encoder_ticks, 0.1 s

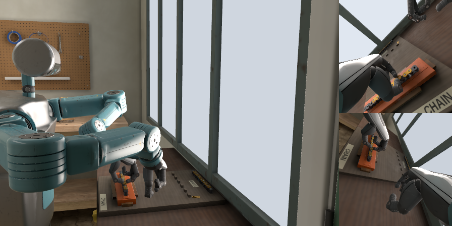R joints 107 72 -96 118 98 -52 -10, 469 -242 90, 0 0 -100, 58 82 0, 12, tips 18 28 106, 17 66 108, 6 43 74. L joints 109 2 -102 119 58 -95 120, 404 -45 56, 2 0 -100, -100 -1 -2, 0, tips 18 -34 106, 19 -54 108, 7 -44 65. Torso joints 235. Base. Camera 310 -1067 445, 24 96 -13, 97 -24 1
3266,2865,950,3396,3160,1457,1930,12,18,28,106,17,66,108,6,43,74,3285,2072,885,3403,2703,971,3410,0,18,-34,106,19,-54,108,7,-44,65,235,0,0,2048

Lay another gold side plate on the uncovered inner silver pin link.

3266,2865,950,3396,3160,1457,1930,12,18,27,106,17,66,108,6,43,74,3281,2070,882,3404,2699,972,3412,0,18,-37,105,20,-50,106,7,-44,65,235,0,0,2048
